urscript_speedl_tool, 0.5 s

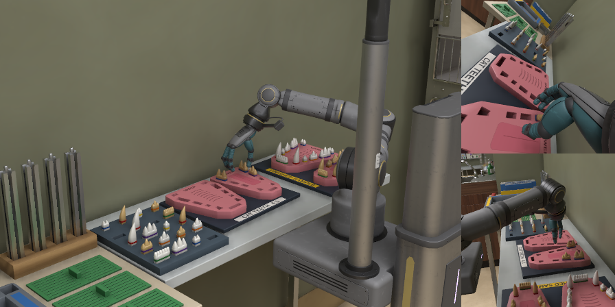R 28 714 1847, 5 100 1, -91 5 -40, 40, tips 12 12 105, 18 65 106, 3 66 105. Base. Camera 1605, 0 34 94, 100 0 0

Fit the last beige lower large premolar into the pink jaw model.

speedl(in_tool([0.173, 0.201, -0.005, -0.02, 0.00, 0.70]), a=5)
rq_move(128)
set_thumb([0.000, 0.000, 0.000])
set_index([0.000, 0.000, 0.000])
set_middle([0.000, 0.000, 0.000])
set_base([0.000, 0.000, 0.000])
